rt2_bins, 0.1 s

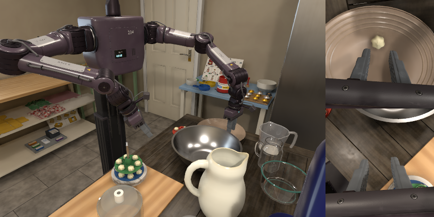R 439 -122 153, 26 46 -85, 87 -50 0, 35. L 594 310 54, -1 0 -100, -2 -100 0, 30. Base. Camera 1023 -602 618, -65 63 -43, 70 72 0

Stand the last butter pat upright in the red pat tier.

0 128 128 128 128 128 128 174 129 128 128 128 128 128 186 128 128 128
